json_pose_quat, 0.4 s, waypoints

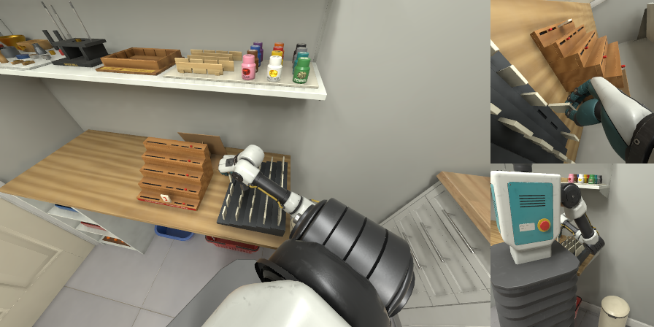R 455 -365 104, 28 -35 -89, 78 63 0, 2, tips 15 39 124, 24 55 126, 6 56 125, -10 40 60, -21 40 54. Base. Head -45 46. Camera 48 -62 686, 49 -49 -72, -70 -71 0
{"arm": {"position": [0.455, -0.365, 0.104], "rotation": [0.208, 0.418, 0.878, -0.101], "gripper": 0.002, "thumb": [0.015, 0.039, 0.124], "index": [0.024, 0.055, 0.126], "middle": [0.006, 0.056, 0.125], "ring": [-0.010, 0.040, 0.060], "little": [-0.021, 0.040, 0.054]}, "base": [0.000, 0.000, 0.000], "head": [-0.781, 0.798]}

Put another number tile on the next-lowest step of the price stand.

{"arm": {"position": [0.483, -0.295, 0.164], "rotation": [0.224, 0.216, 0.949, -0.047], "gripper": 0.000, "thumb": [0.017, 0.050, 0.120], "index": [0.022, 0.048, 0.123], "middle": [0.006, 0.052, 0.123], "ring": [-0.010, 0.041, 0.057], "little": [-0.021, 0.040, 0.052]}, "base": [0.000, 0.000, 0.001], "head": [-0.779, 0.798]}
